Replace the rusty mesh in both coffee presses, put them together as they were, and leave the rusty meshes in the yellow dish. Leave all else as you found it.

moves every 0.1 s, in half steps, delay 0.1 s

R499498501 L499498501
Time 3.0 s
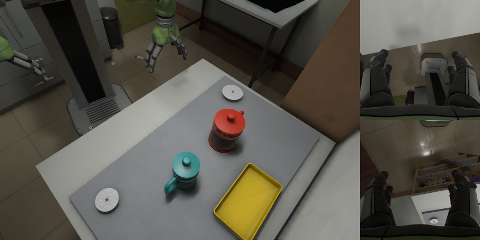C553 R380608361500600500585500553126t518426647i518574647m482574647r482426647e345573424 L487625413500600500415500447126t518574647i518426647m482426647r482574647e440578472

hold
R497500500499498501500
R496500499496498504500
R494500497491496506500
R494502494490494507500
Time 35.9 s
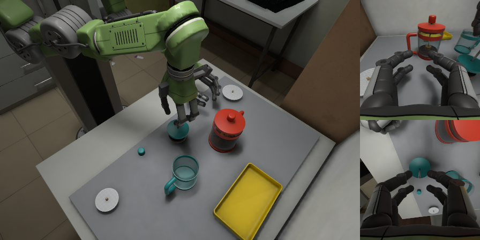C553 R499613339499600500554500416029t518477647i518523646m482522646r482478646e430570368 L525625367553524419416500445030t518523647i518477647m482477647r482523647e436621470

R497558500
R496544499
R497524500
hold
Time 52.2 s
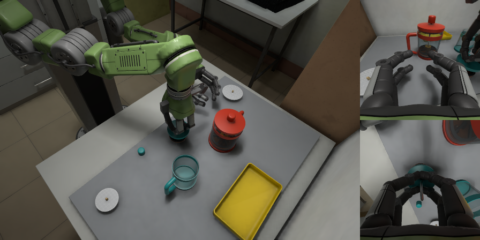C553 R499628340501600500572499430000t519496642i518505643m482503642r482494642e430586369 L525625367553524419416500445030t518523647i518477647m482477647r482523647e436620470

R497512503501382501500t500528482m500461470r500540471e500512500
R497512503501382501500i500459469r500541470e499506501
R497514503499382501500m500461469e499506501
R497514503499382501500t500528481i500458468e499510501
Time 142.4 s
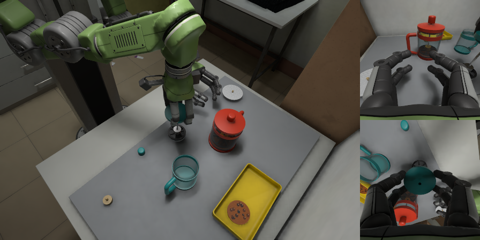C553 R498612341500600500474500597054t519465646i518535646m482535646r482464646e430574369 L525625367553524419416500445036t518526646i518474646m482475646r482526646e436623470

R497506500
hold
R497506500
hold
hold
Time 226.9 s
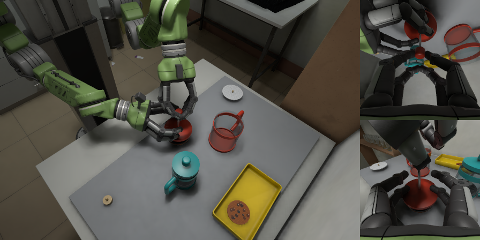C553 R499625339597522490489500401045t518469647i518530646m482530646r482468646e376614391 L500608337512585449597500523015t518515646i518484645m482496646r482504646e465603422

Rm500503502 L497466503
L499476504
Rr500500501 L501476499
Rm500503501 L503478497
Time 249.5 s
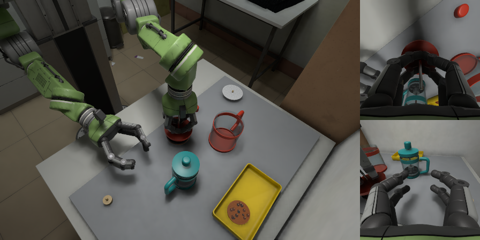C553 R472625313582524448446501416045t518469647i518531646m482531646r482468646e366608401 L499628339501600500596499529000t518508643i518499643m482498643r482507643e468580409

L499514504500382503500e500506503
L499514504501382501500e500506503
L499514504501382501500e497508503
L499514504501380501500e500508503
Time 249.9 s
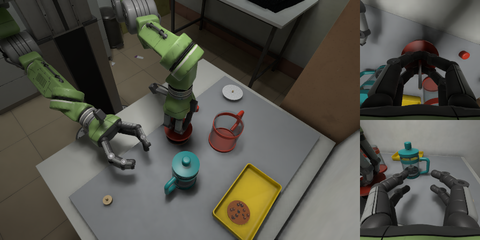C553 R472625313582524448446501416045t518469647i518531646m482531646r482468646e366608401 L499628340501600500529500596000t518508643i518499643m482498643r482507643e468580409

L499514504500380503500m500537470e500508503
L499514504500382500500e499510504
L499514504500382500500e497510503
L499514504501382501500e500506503
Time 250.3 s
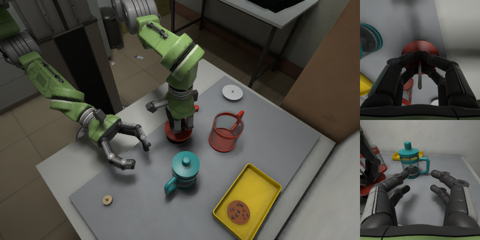C553 R472625313582524448446500416045t518469647i518531646m482531646r482468646e366608401 L499628340500600500444501583000t518508643i518499643m482498643r482507643e468580409

L499514504501382501500e500508503
L499514504500382500500e497510503
L499514504500382500500e497508503
L499514504501382501500e499508501
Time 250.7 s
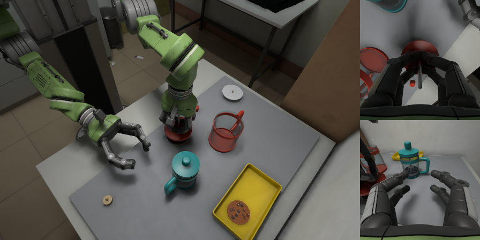C553 R472625313582524448446501416045t518469647i518531646m482531646r482468646e366608401 L499628340500600499402500521000t518508643i518499643m482498643r482507643e468580409

L499514504501382501500e500504500
L500512503501390501500e500504500
L500500503503432500500
L499486504501474499500
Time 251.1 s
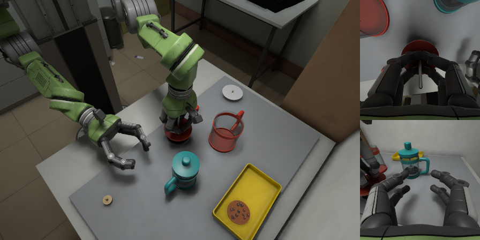C553 R472625313582524448446501416045t518469647i518531646m482531646r482468646e366608401 L499628340500600499423499436000t518508643i518499643m482498643r482507643e468579409

L499486501
L497490503
hold
L499498504
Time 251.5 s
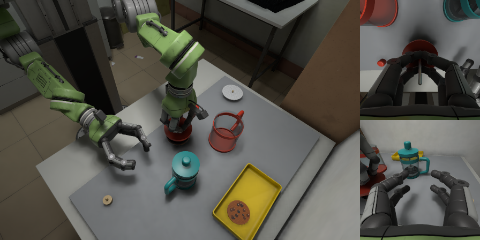C553 R472625313582524448446501416045t518469647i518531646m482531646r482468646e366608401 L499626339500600500427500432000t518508644i518499643m482498643r482508643e468578409

Li500537469
hold
L501500501t500475485i500534473m500534474r500465476
Lt500482489i500527481m500526481r500473483
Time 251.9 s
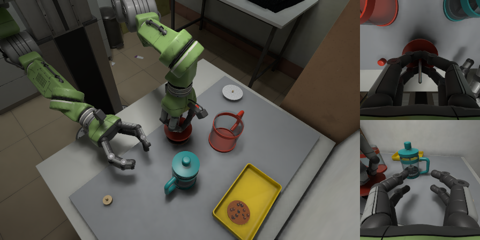C553 R472625313582524448446501416045t518469647i518531646m482531646r482468646e366608401 L499626340500600500427500432000t518508644i518499643m482498643r482508643e468578409

Lt500488493i500519488m500518488r500481489
Lt500495497i500510494m500509494r500490495
Lt500502500i500499500m500500499r500501500
Lt500505501i500495502m500495502r500505502
hold
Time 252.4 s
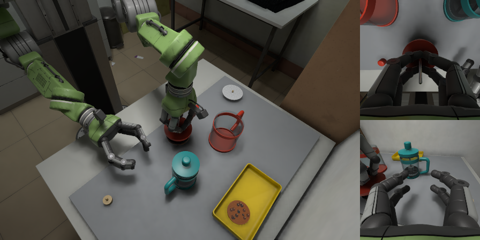C553 R472625313582524448446501416045t518469647i518531646m482531646r482468646e366608401 L499626340500600500427500432000t518512644i518498643m482496643r482509644e468578409

Lt500502501m500497501r500503501
Lt500492497i500511495m500511495r500489495
Lt500478489i500528481m500529481r500471482
Lt500470481i500538467m500539468r500461470
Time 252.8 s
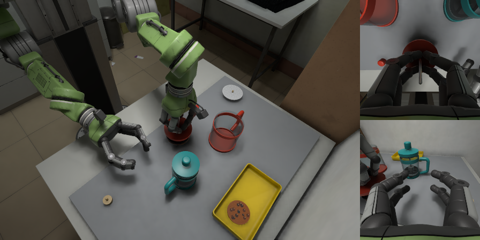C553 R472625313582524448446501416045t518469647i518531646m482531646r482468646e366608401 L499626340500600500427500432000t518510643i518500643m482498643r482508643e468578409

Lt500476486i500531475m500531476r500467477
Lt500484490i500523483m500523484r500476485
Lt500490495i500514491m500514491r500484492
L500498503500530500500t500497498i500505497m500505497r500494497
L500498503500578500500t500504501i500496502m500496501r500504501
Re501498499 L500500503500606500500t500506501i500494502m500494502r500506502e504522493
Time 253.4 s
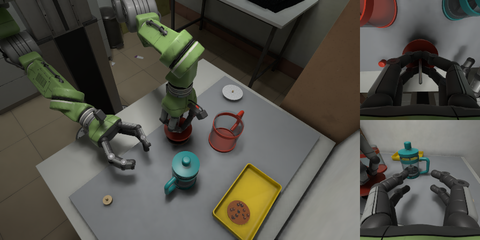C553 R472625313582524448446501416045t518469647i518531646m482531646r482468646e366608401 L499626340500600500416500446000t518511643i518499643m482497642r482509643e468579409

L500500503500614500500i500494502
L499498501500614500500t501495498i500506497m500507497r500493497
L499498501500614500500t501480491i500526484m500526484r500473485
L499500501500616500500t500470482i500539468m500538469r500460471
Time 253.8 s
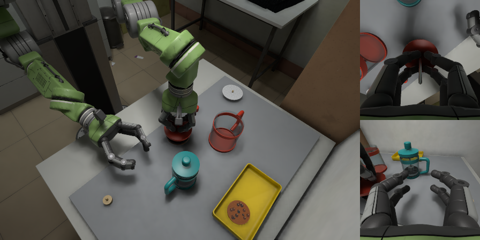C553 R472625313582524448446501416045t518469647i518531646m482531646r482468646e366608401 L499626340500600500402500517003t518514644i518495644m482494643r482512644e468583408

L500498503500616500500t500477486i500531475m500531476r500468477e503504497
L500498503500614500500t500484490i500523483m500523484r500476485e500496500
L500500503500614500500t500491495i500514491m500514492r500485492e500498500
L500500503500616500500t500497499i500505497m500506497r500494497e500500500
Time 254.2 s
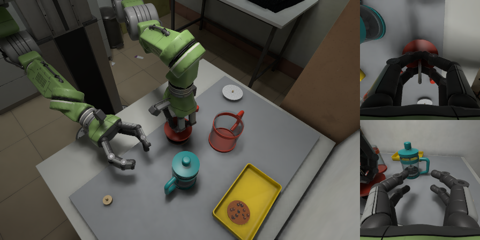C553 R472625313582524448446501416045t518469647i518531646m482531646r482468646e366607401 L499626340500600500460500592000t519510642i518500642m482498641r482508642e469584407

L499498501500616500500t500504502i500496502m500496502r500504502
L499500501500614500500t500506502i500493503m500493503r500507502e503502497
L500500503500614500500r500506502e501500499
L500498503499616499500t500495498i500506497m500506497r500494497e501500499
